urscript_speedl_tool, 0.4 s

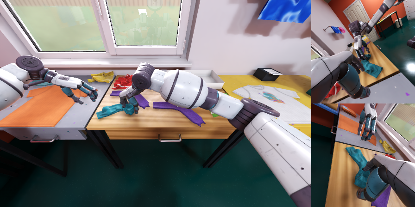R -142 432 433, 5 100 -4, -83 7 56, 52, tips 21 22 153, 30 94 155, 6 94 154. L -394 382 456, 25 97 3, -96 25 -9, 60, tips 21 -18 154, 29 -98 155, 6 -99 155. Base. Head 0 42. Camera 1222, 0 67 74, 100 0 0

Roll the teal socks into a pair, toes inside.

speedl(in_tool([0.002, 0.007, -0.005, -0.23, 0.01, 0.00]), a=5) # right
rq_move(136) # right
set_thumb([0.000, 0.000, 0.000]) # right
set_index([0.000, 0.000, 0.000]) # right
set_middle([0.000, 0.000, 0.000]) # right
speedl(in_tool([0.000, 0.000, 0.000, 0.00, 0.00, 0.00]), a=5) # left
rq_move(125) # left
set_thumb([0.000, 0.000, 0.000]) # left
set_index([0.000, 0.000, 0.000]) # left
set_middle([0.000, 0.000, 0.000]) # left
set_base([0.000, 0.000, 0.000])
set_head([0.00, 0.00])
